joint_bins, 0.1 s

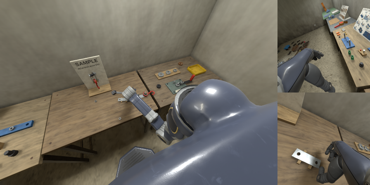R joints 34 11 -42 96 -17 -76 48, 497 -240 863, 4 5 -100, 80 -60 0, 26, tips 16 18 107, 16 76 107, 6 44 74, -10 40 66, -21 39 59. L joints 99 103 -65 119 68 -107 107, 341 480 1214, 25 8 -97, -3 -100 -9, 96, tips 15 12 123, 21 -106 124, 4 -106 125, -13 -107 122, -28 -104 102. Torso joints 654. Base. Head -36 53. Camera 92 -43 1507, 49 -36 -80, -59 -81 0

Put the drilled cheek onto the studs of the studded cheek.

125 129 126 124 126 129 130 70 128 128 128 128 128 128 128 128 128 128 128 128 128 128 128 128 128 128 128 128 128 128 255 128 128 128 128 128 128 128 128 128 128 128 128 128 128 128 128 128 128 128 128 128
